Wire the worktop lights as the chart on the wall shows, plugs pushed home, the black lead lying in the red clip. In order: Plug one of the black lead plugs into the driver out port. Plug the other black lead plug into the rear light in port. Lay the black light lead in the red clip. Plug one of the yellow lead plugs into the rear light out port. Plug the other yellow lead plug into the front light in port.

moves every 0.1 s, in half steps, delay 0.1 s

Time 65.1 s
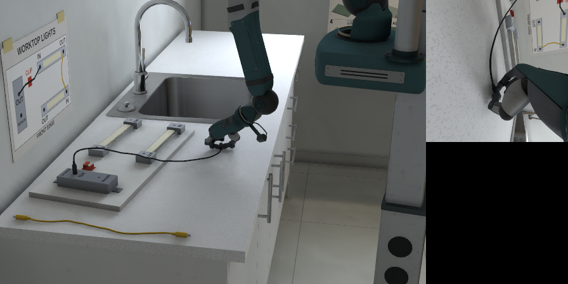C522 R507704738491583555401496490001t518535605i519558607m506544564e522572726

R502508500538476506500
R502508500529482503500
R502506500516492501500
R500506502
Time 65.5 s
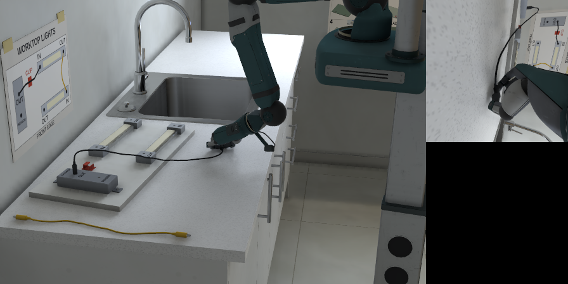C522 R507703738479568571403497474001t518535605i519558607m506544564e522581724

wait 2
R500506502500500500500
Rt501505498i501492497m500500501
Rt502512494i502487493
Rt502516491i503483490
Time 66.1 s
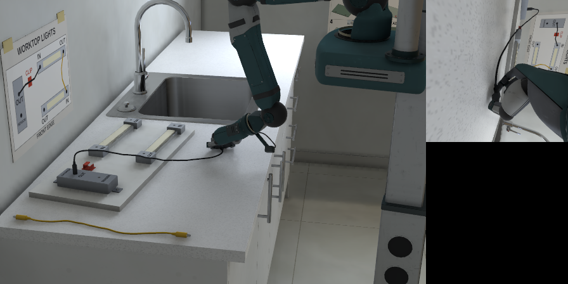C522 R507703738479567571404497474001t518535605i519558607m506544564e522582724

Rt502516491m500500499
R502496498i501483490
R498470498498500500500m500501498
R475454496487506508500t503514493i503485491
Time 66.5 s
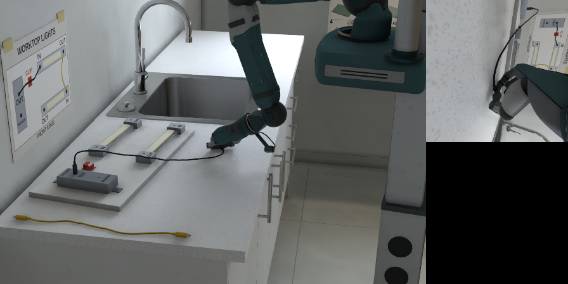C522 R507703738479567571404497474000t517536605i519557607m506544564e521581724

R445458489471514519500t502510495i502488493m500501498
R424470485458520526500t501507497i502491495
R416474483454522528500
R417476480452522529500t502509496i499490494
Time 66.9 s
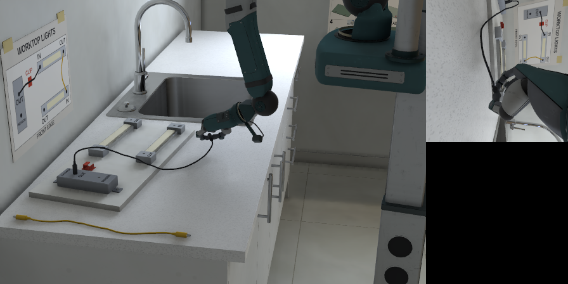C522 R494694736475579556403478488001t517535605i521556608m506546562e519569720

R419478480452522529500t502511494i501488492m500500501
R419480480452520527500t503513493i502486491
R417480480452520527500t503515492i502485490
R419480480450520525500t503516491i503483489
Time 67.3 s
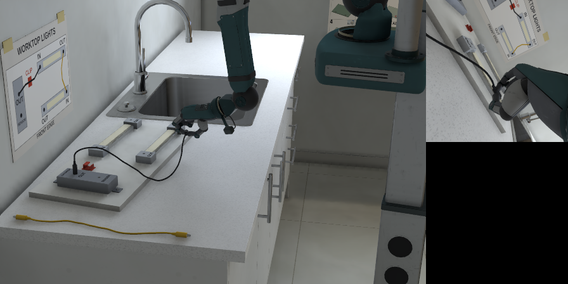C522 R478690731466588533409460512001t517535605i519556608m506546563e518566716

R421480479450520525500
R422480481450520525500
R422482481449520523500
R422482481449518523500
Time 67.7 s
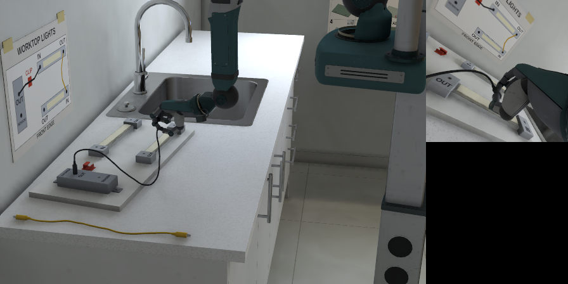C522 R460686726452588506422454542000t517535605i519556608m506546563e517566712

R421482479449518523500
R422482481447518522500
R422482481447518522500
R420486482449516521500
